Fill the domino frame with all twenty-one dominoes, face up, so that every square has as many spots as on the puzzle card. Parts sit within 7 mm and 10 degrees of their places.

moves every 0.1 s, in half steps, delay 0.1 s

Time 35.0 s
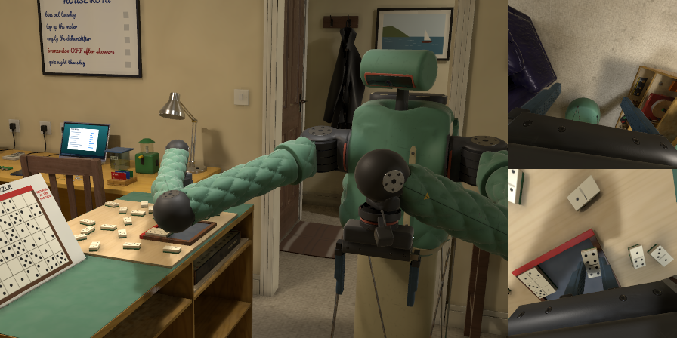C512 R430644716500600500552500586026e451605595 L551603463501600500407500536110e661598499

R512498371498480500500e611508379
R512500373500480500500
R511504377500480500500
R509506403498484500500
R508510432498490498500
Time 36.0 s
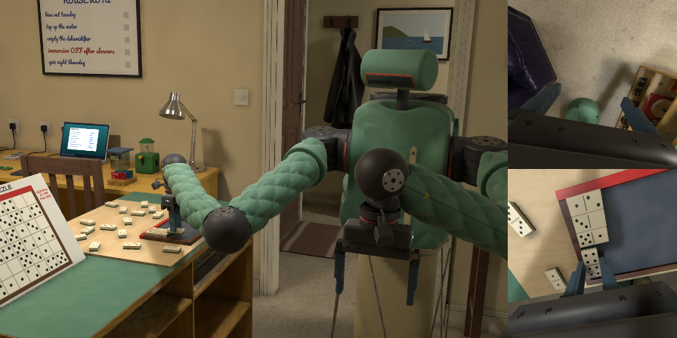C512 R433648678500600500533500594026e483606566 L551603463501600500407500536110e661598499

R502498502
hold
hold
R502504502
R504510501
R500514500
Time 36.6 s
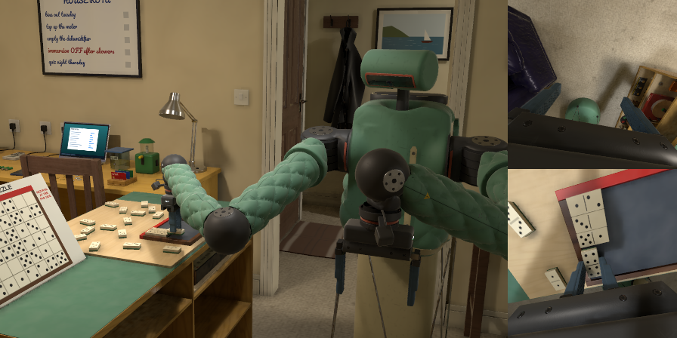C512 R433650678500600500533500594026e484607566 L551603463500600500407500536110e661598499

R496512501
R494508501
R496504501500500500515
R500500500500500500507
hold
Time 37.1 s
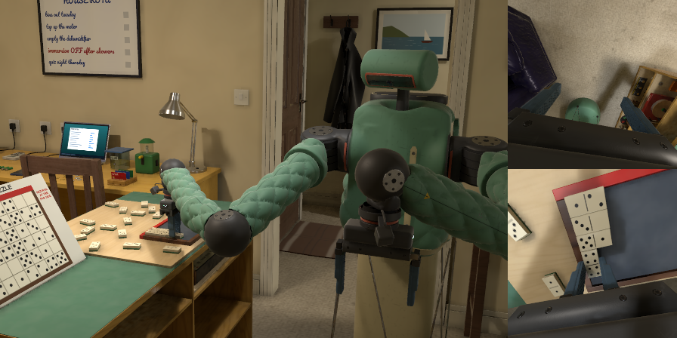C512 R432653678501600500533500594034e484608566 L551603463500600500407500536110e661598499

hold
hold
hold
R502482502
R496470503498498502533
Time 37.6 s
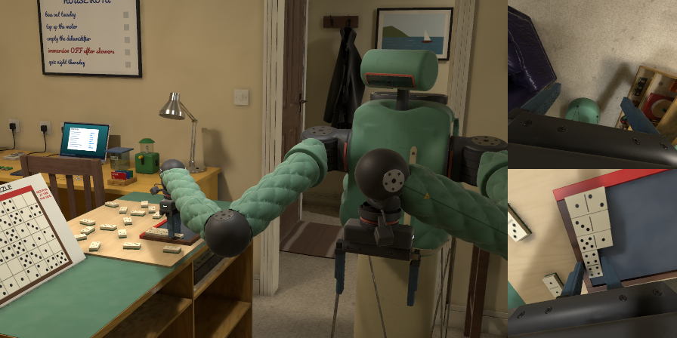C512 R432652678500600500533500594033e484608566 L551603463500600500407500536110e661598499

R477466508498492502500
R454470513500482500500
R420480521500468500500e459484525
R391490527500456500500e442460533
R375498532500452500500e436470544
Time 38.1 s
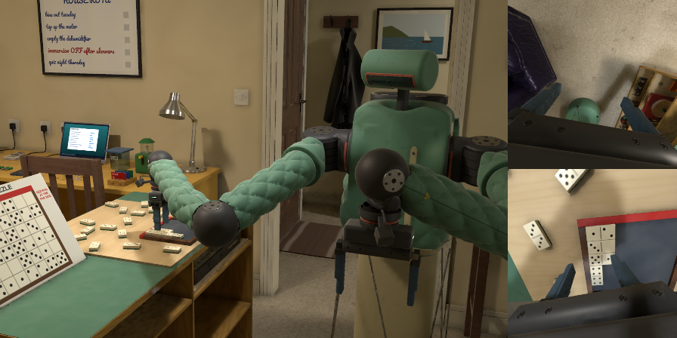C512 R414646682500600500511500599066e471601573 L551603463500600500407500536110e661598499

R373502530500450502500
R387508528500454502500
R406512523500462502500
R440514516500474502500
R473512508500488502500
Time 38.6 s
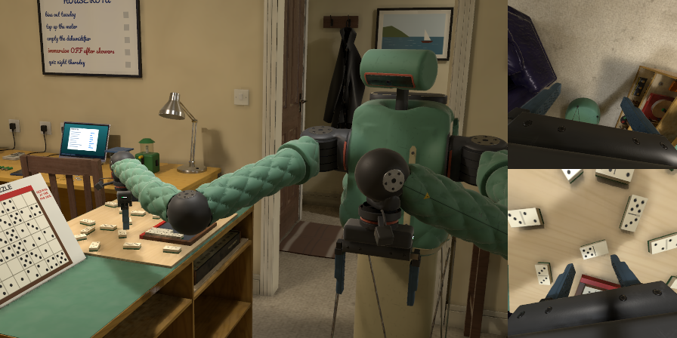C512 R386649688501600500473500596066e457601586 L551603463501600500407500536110e661598499

R492506503
R498504500
hold
hold
hold
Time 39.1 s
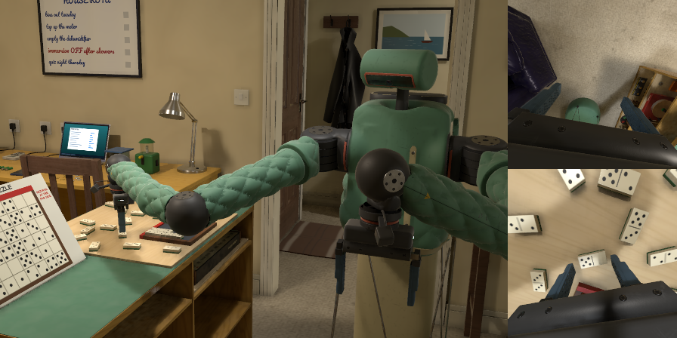C512 R385651688500600500472500596066e457602587 L551603463500600500407500536110e661598499

hold
R502506502
R502516502498498500500
R502516502
R502510502500500500500
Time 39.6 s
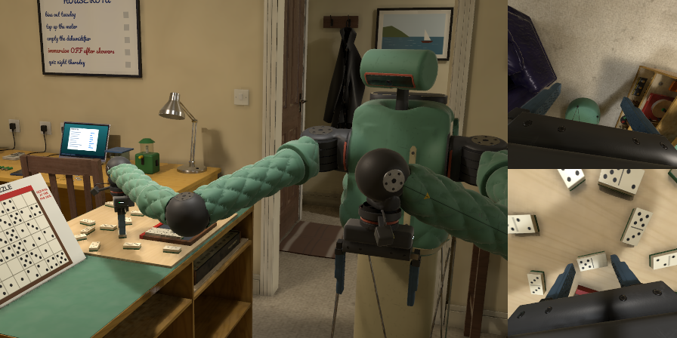C512 R385654688500600499471500596066e457603587 L551603463500600500407500536110e661598499

hold
hold
R502496502500500500481
hold
hold
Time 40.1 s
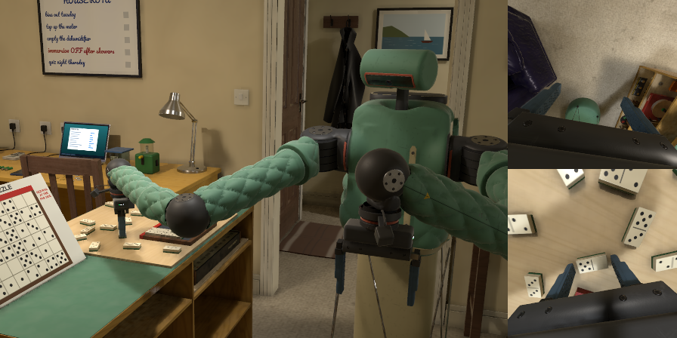C512 R385655688500600500471500596053e457604587 L551603463500600500407500536110e661598499

hold
hold
R502496502500500500492
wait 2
R504474499
R506454499500504502500
R516450499500518502500
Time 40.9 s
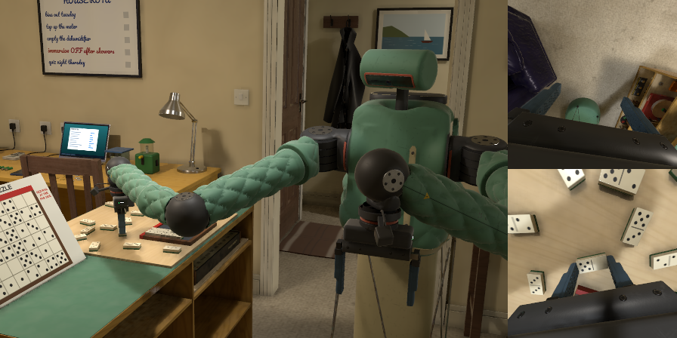C512 R385651688500600500472500596053e457601587 L551603463501600500407500536110e661598499

R530456499500536500500
R552468498500562500500e522484472
R570482495500582500500e531492467
R578490494500594500500
R580494494500598498500
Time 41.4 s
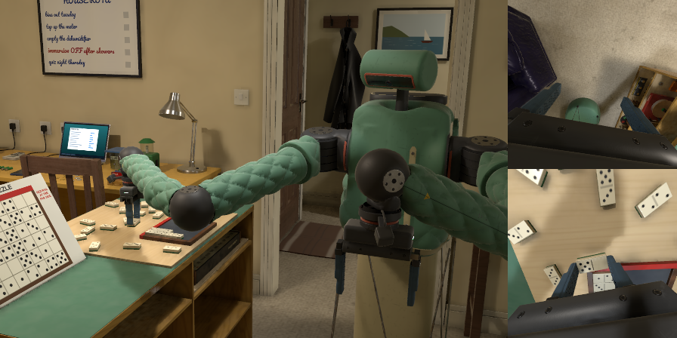C512 R399644687499600500533500595053e462596580 L551603463500600500407500536110e661598499

R584498495500602498500
R584498495500604498500
R582496493500600500500
R582498493500600500500e541494467
R580500494500598498500
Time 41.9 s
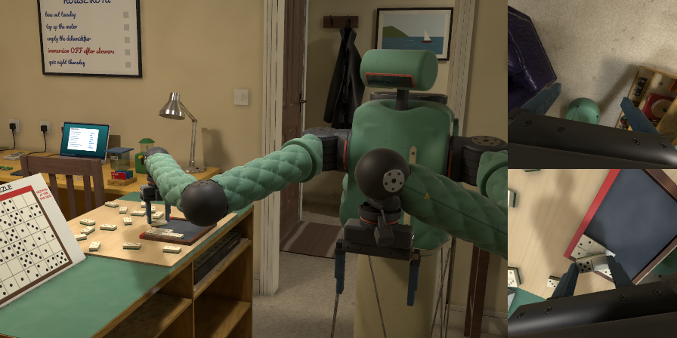C512 R422644685499600500596501527053e471590571 L551603463500600500407500536110e661598499

R574504496500592498500
R562508496500574500500
R544510497500554500500
R524510498500530500500
R510510500
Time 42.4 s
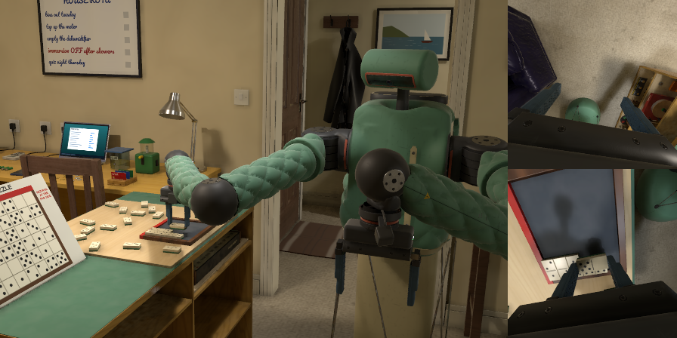C512 R435647684499600500594501467053e476588567 L551603463500600500407500536110e661598499

R504506501500502498500
R502502502
hold
hold
hold
R503504504
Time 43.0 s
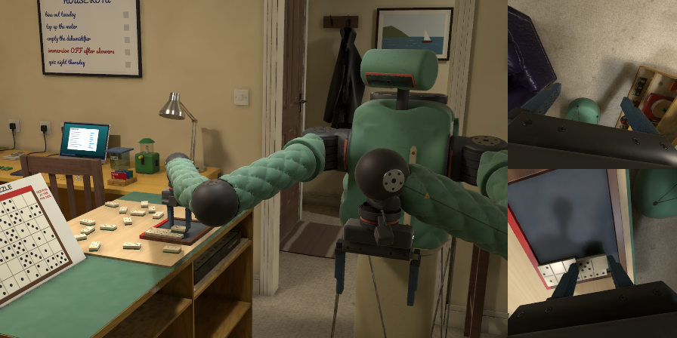C512 R436648684500600500594500466053e476589567 L551603463500600500407500536110e661598499

R501512506500498502500
R497514505
R494512501
hold
R500500500498500500515
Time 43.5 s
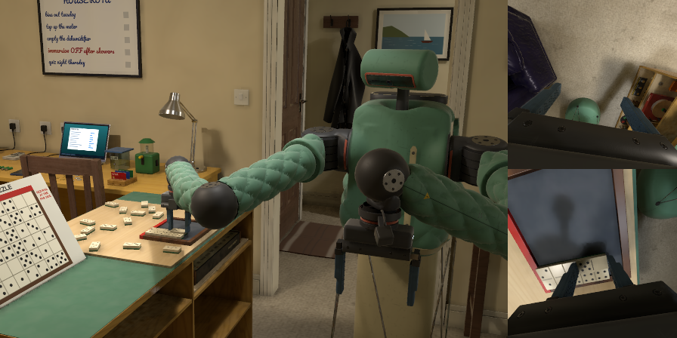C512 R434652684500600500594500467053e476591568 L551603463501600500407500536110e661598499

R500498500498500500507
hold
hold
hold
hold
R502484502
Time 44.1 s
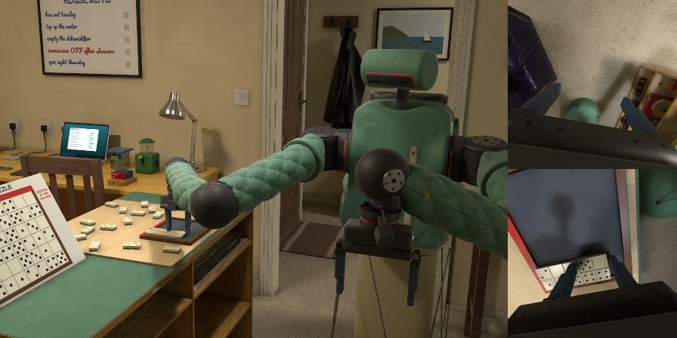C512 R434652684500600500594500467060e475591568 L551603463500600500407500536110e661598499

R498470498500500500506
R484468488500496500500
R466472475500492500500
R441482459500486500500
R422490443500480500500
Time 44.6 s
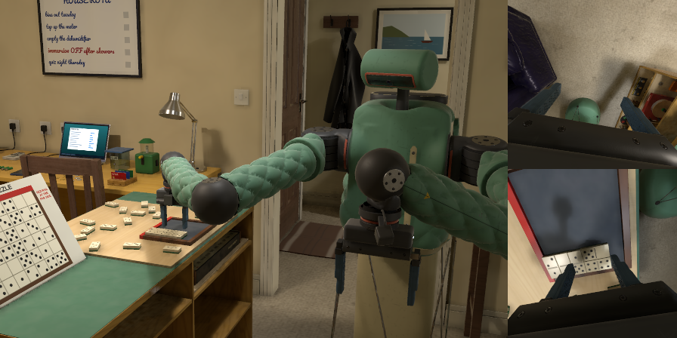C512 R428646680500600500596500471066e477587566 L551603463500600500407500536110e661598499

R409498435500478500500
R406502432500478502500e522510486
R413508439500480502500e515514492
R429512450500484502500e511518494
R454514467498488502500
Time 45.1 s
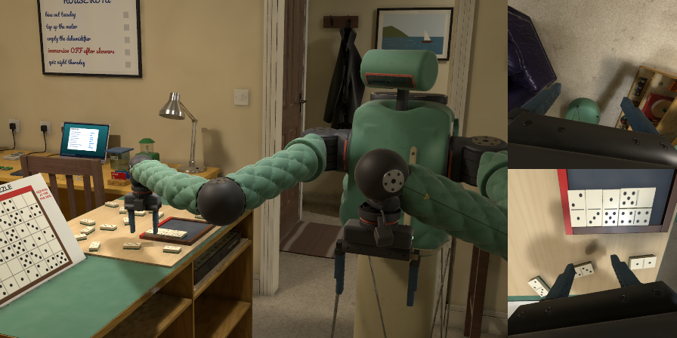C512 R405648663500600501600500490066e480588564 L551603463500600500407500536110e661598499

R479512485
R493508497
R500504502
R502500502500500500500
hold
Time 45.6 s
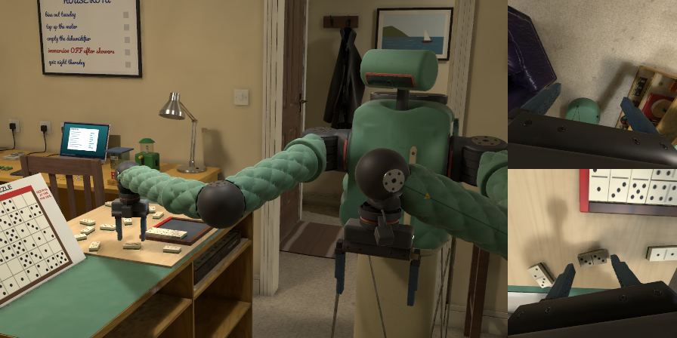C512 R400651660500600500600500494066e480589565 L551603463500600500407500536110e661598499

hold
hold
R502506502
R502516502
R502516502
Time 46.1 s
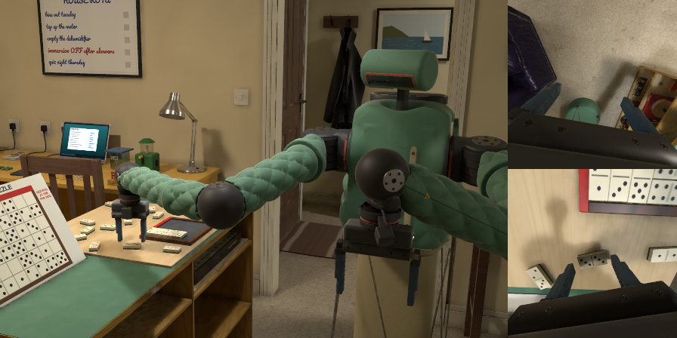C512 R400653659500600500600500494066e480590565 L551603463500600500407500536110e661598499

R502510502
R502504502
hold
hold
R502496500500498500481
hold
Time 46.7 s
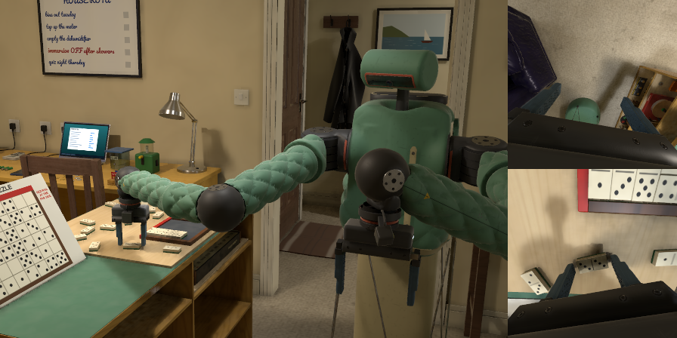C512 R400655660500600500600500494066e480591565 L551603463500600500407500536110e661598499

R502496502
hold
hold
R502496502500502500492
hold
hold
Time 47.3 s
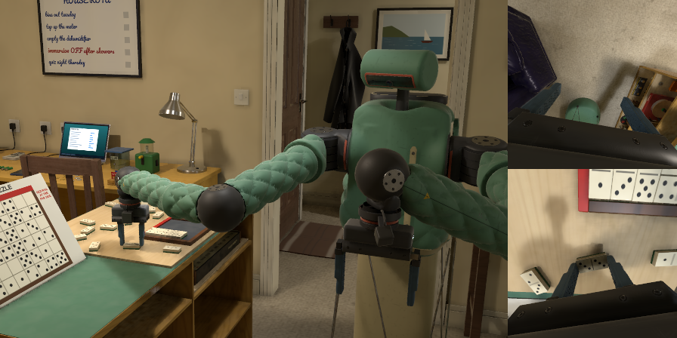C512 R400655660500600500600500494053e480591565 L551603463500600500407500536110e661598499

R502474502
R505454505
R514448522500504502500
R526456547500510500500
R539470579500516500500
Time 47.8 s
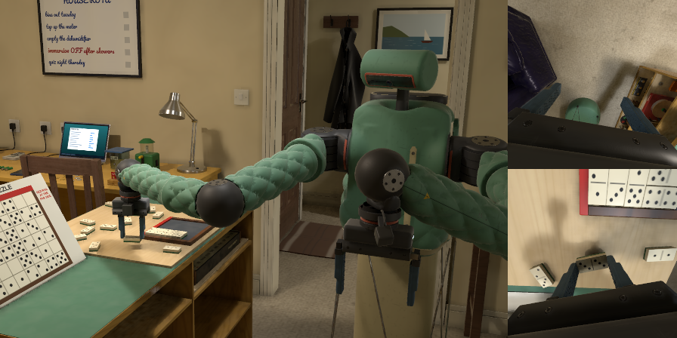C512 R402647663499600500600501492053e478586566 L551603463500600500407500536110e661598499

R551486605500522500500
R557496617500524500500
R558502614500524500500e448518545
R547506592500520500500e458522541
R537508567500516500500
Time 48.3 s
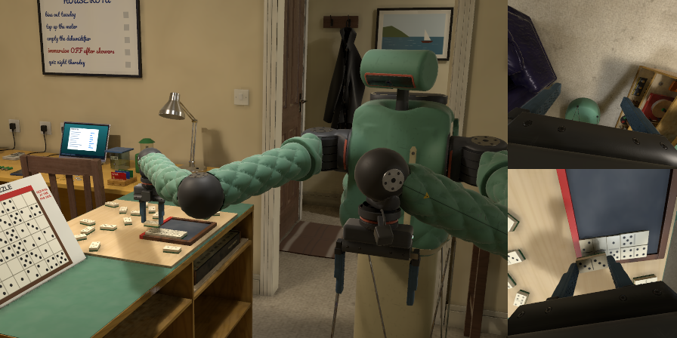C512 R415645691499600500596500472053e462588578 L551603463500600500407500536110e661598499

R520508537
R508510515
R503506504
R502502502
hold
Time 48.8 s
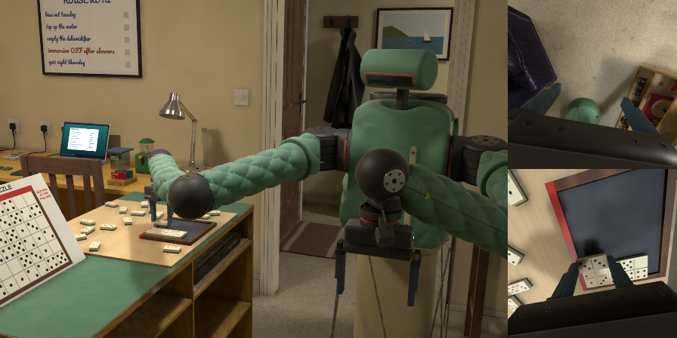C512 R418648698500600500594500467053e460589581 L551603463500600500407500536110e661598499

hold
hold
hold
R502504500
R502512500500502500500
R502514498
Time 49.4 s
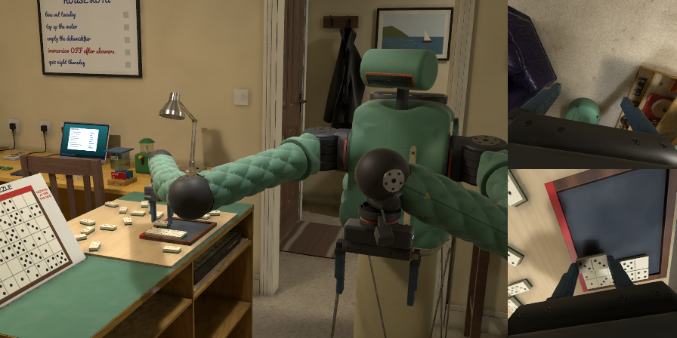C512 R418650698500600500594500467053e460590581 L551603463500600500407500536110e661598499

R500512498500500500500
R498508498
R498504500500500500515
R500500500500500500507
R500498500
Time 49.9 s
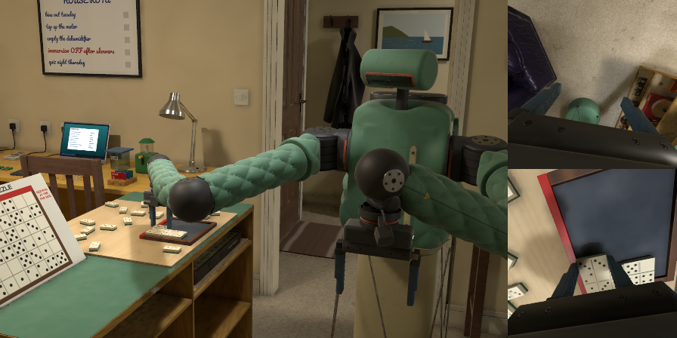C512 R417653697500600500594500466065e460591581 L551603463500600500407500536110e661598499

hold
hold
hold
R502482502
R498468500500502500479
R481464495500506500500
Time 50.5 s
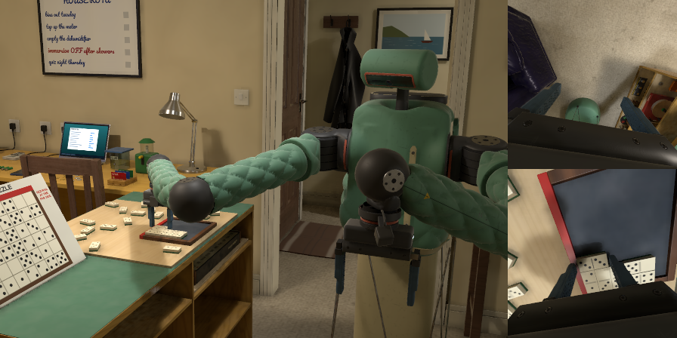C512 R417651697500600500594500466049e460589581 L551603463501600500407500536110e661598499

R460470488500512500500
R428480481500520500500
R405490474500526500500
R388494469500530502500e491500509
R384494468498532502500e486500514
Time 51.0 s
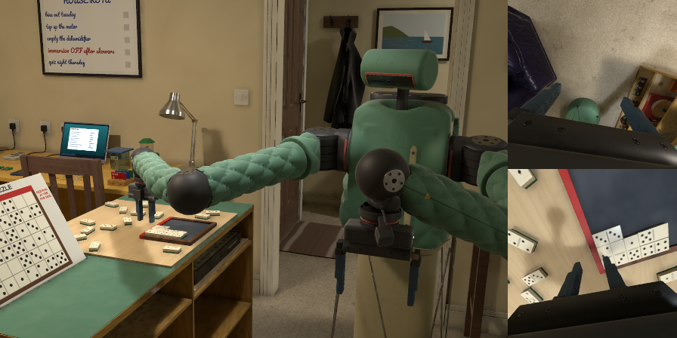C512 R399646692501600500587500451039e457586583 L551603463500600500407500536110e661598499

R382496468498534502500
R384496468500534502500
R384498468500534502500
R386504467500532502500
R398510471498528502500
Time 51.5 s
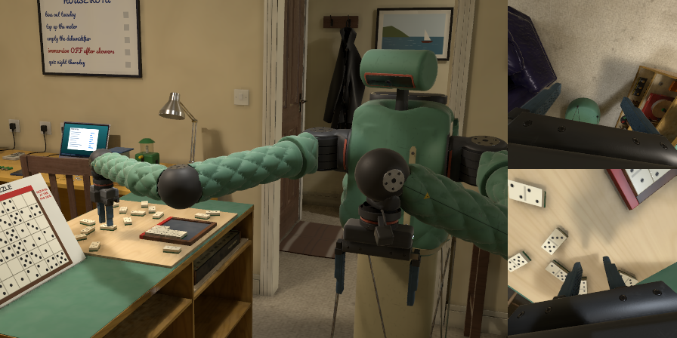C512 R366646682500600500567500426039e450584592 L551603463500600500407500536110e661598499

R417512477498524502500
R445512486498516502500
R475512494500508502500
R492508499
R500502498
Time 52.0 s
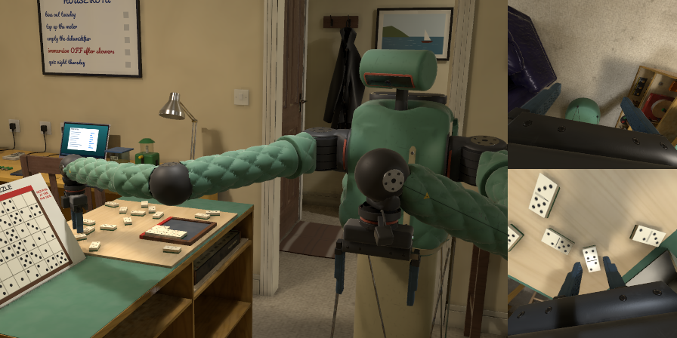C512 R350650677500600500555500416039e446585597 L551603463500600500407500536110e661598499

hold
R502498502
hold
hold
R502506502
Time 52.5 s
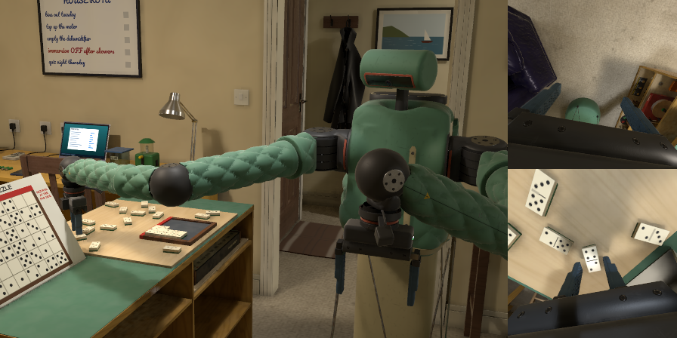C512 R350651677500600500555500416039e446585597 L551603463500600500407500536110e661598499

R502516502
R502516502e500522502
R502508502e500520502
R504502501e502516500
hold
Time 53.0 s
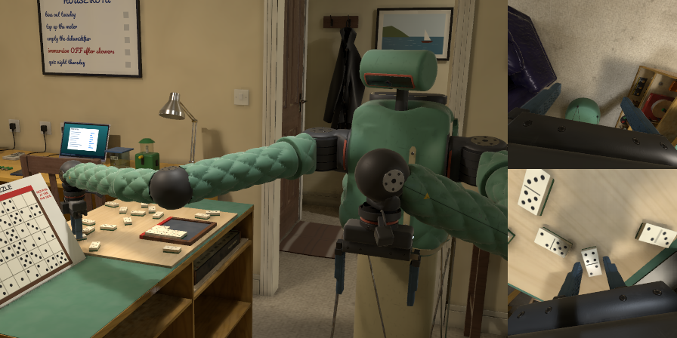C512 R350655677500600500555500416039e446588597 L551603463501600500407500536110e661598499

hold
R502494500500500500481
hold
R500496502
hold
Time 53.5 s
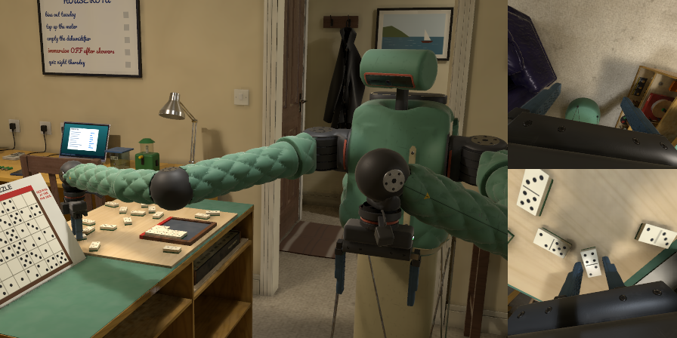C512 R350655677500600500555500416026e446588597 L551603463500600500407500536110e661598499

hold
R502496502498500500492
hold
hold
hold
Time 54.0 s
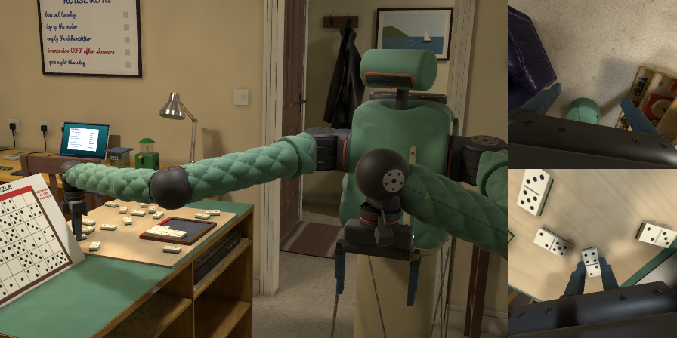C512 R350655677500600499555499416026e445587598 L551603463500600500407500536110e661598499

R504476501
R509454503500498502500
R526446510500494500500
R550454521500488500500
R583470538500478500500
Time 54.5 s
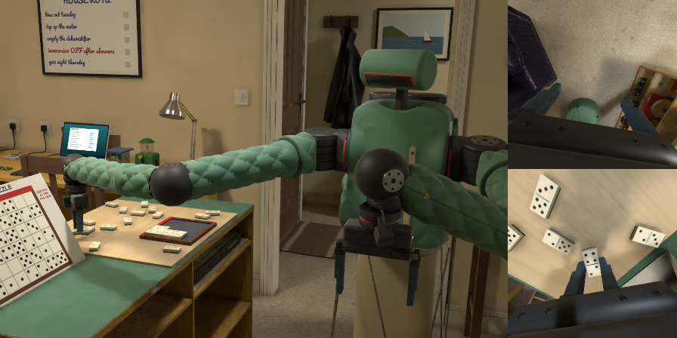C512 R353647679500600500558500418026e447583595 L551603463500600500407500536110e661598499

R611484549500470500500
R626492557502466500500e527518467
R633494560502464498500e524520472
R635496558500464498500e521520477
R635498558500466498500
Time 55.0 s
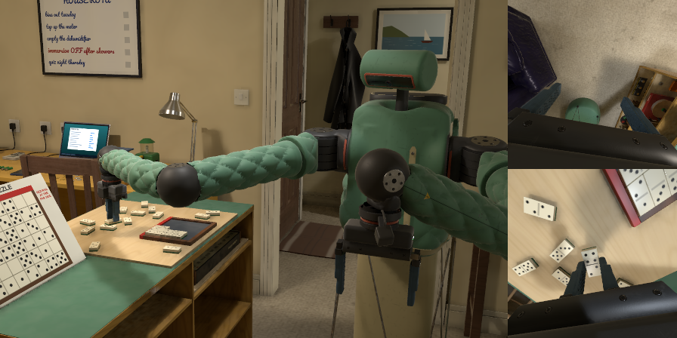C512 R384644693499600500579501439026e453584588 L551603463500600500407500536110e661598499

R633502560502466498500
R624504555502466498500
R602508545500472498500
R570510532500482498500
R542512520500490498500
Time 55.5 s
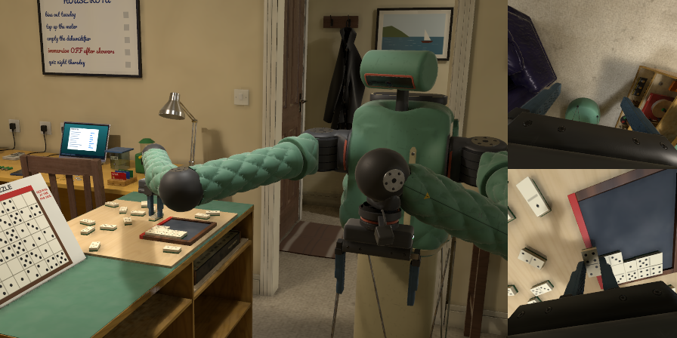C512 R415646706499600500593500464026e452587589 L551603463500600500407500536110e661598499

R515510508
R505506503
R502502502
hold
hold
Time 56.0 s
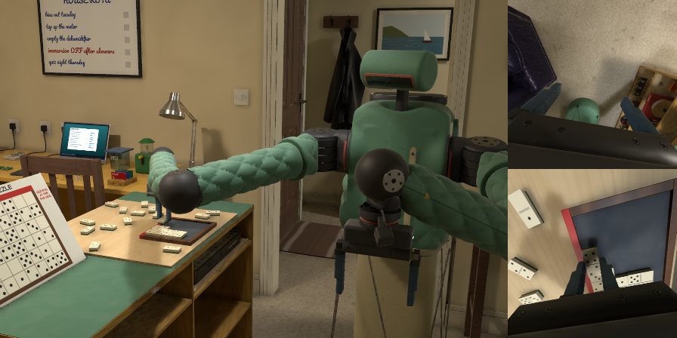C512 R418648708500600500594500466026e452588589 L551603463500600500407500536110e661598499

hold
R500504502
R500512502
R500514502
R500512500
R500508500e512518488
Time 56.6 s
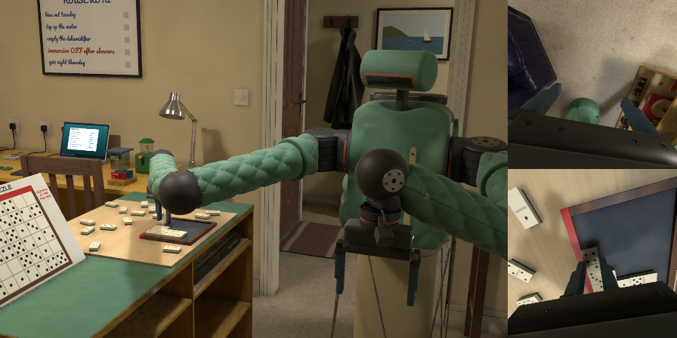C512 R418651708500600500594500466026e452589589 L551603463500600500407500536110e661598499

R500504500500500502515
R500500500500500500507
R500498500500500500500
hold
hold
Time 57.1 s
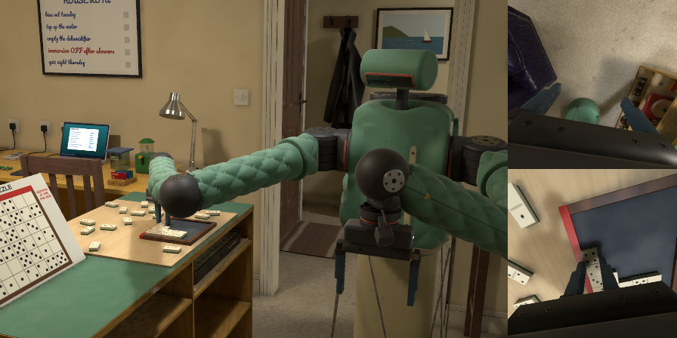C512 R418653708500600500594500466026e452591589 L551603463500600500407500536110e661598499

hold
hold
hold
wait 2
R502482502
R501470506500498500506
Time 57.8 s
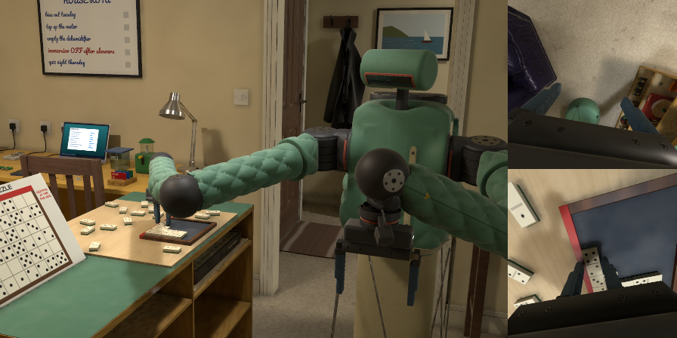C512 R417652708500600500594500466033e452590589 L551603463500600500407500536110e661598499

R494466523500494500500
R483470547500490500500
R468480578500484500500
R456490604500478500500
R452496619500474500500
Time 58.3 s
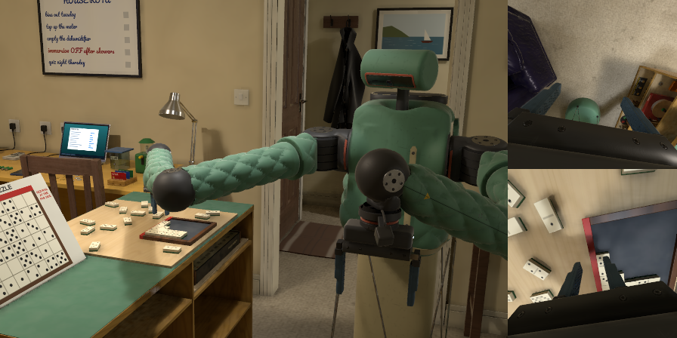C512 R412646720500600500597500476039e441589604 L551603463500600500407500536110e661598499

R449496625500474502500e440512611
R449494623500474502500e448514609
R449494625500472502500e453510615
R449500623500472502500e461504611
R449504625500474502500e466504617
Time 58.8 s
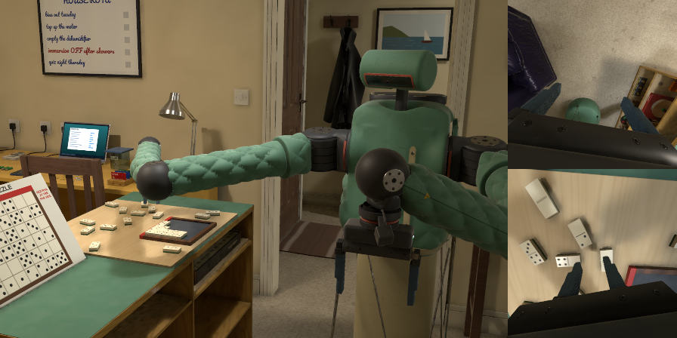C512 R397646754501600500600499501039e426590637 L551603463500600500407500536110e661598499

R455510610500476502500e476506603
R463512589500480502500
R475512559502488502500
R488512528502494502500
R497508507
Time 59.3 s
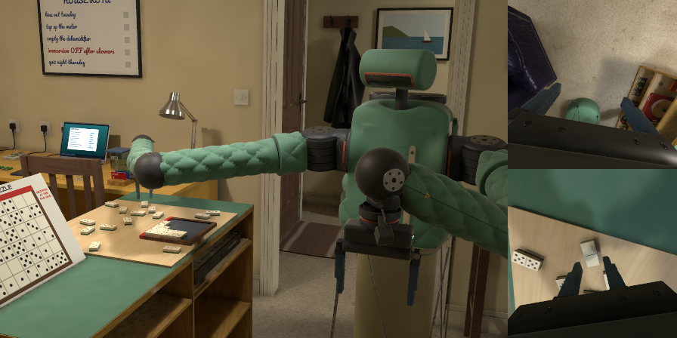C512 R386650777501600500598499518039e421590658 L551603463500600500407500536110e661598499

R500504502
hold
hold
hold
hold
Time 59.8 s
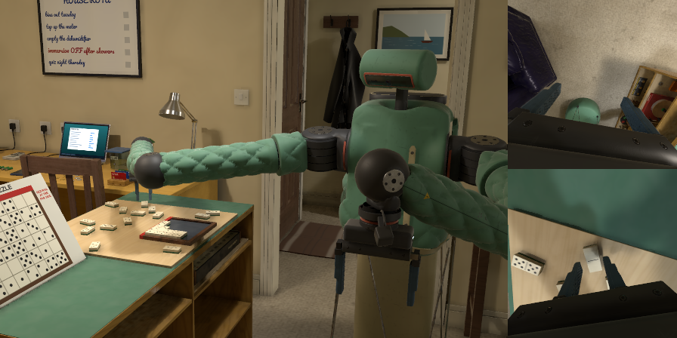C512 R386651778500600500598500519039e421590659 L551603463500600500407500536110e661598499

R504508501
R504516501
R502516502
R502510502
R502504502
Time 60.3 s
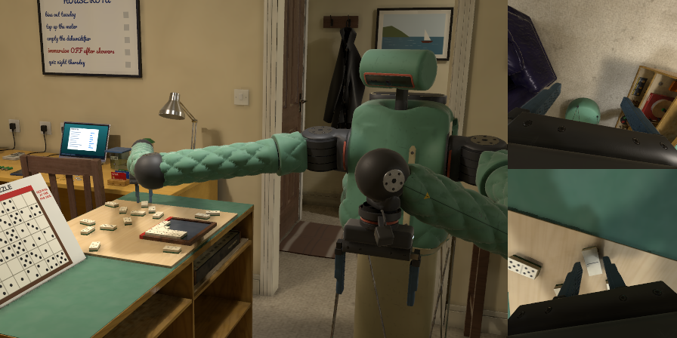C512 R386654778500600500598500519039e421591659 L551603463500600500407500536110e661598499

hold
R502496500500500500481
hold
hold
hold
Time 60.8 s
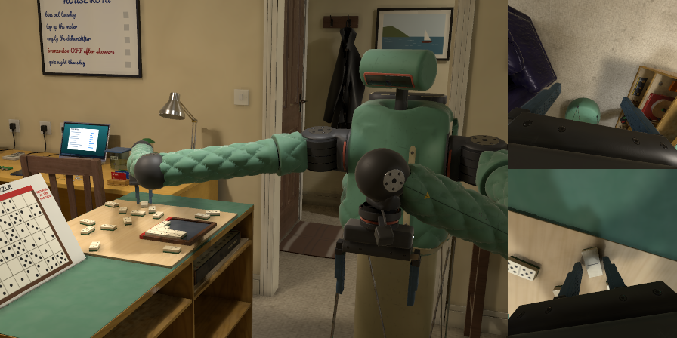C512 R386655778500600500598500519026e421591659 L551603463500600500407500536110e661598499

hold
hold
R502476502500500502492
R506454497
R515448481500504500500
R526456461498510500500e508504450
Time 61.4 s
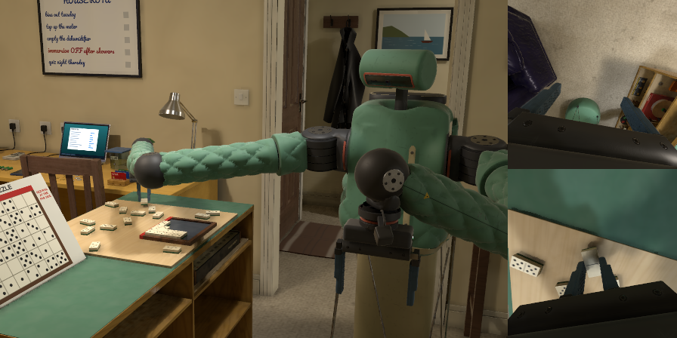C512 R387649777499600500598500518026e421589656 L551603463501600500407500536110e661598499

R544472432498518500500
R559484410500524498500
R567492396500528498500
R572496392500530498500e540508378
R574498391498530498500e546510379
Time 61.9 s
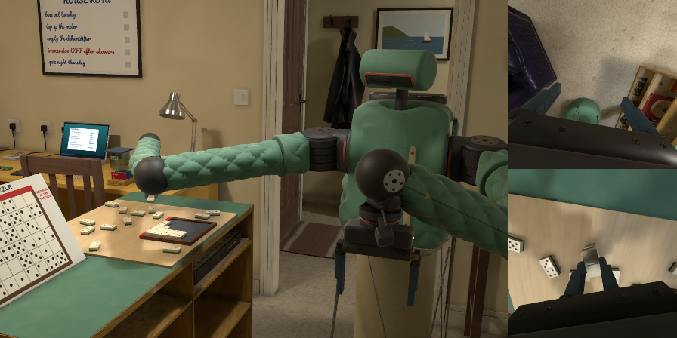C512 R401644755499600501600501498026e428590630 L551603463501600500407500536110e661598499

R572500392498530498500e552504379
R570502392498530498500e558502380
R567504398500526498500
R556508418500522498500
R538510445498516498500
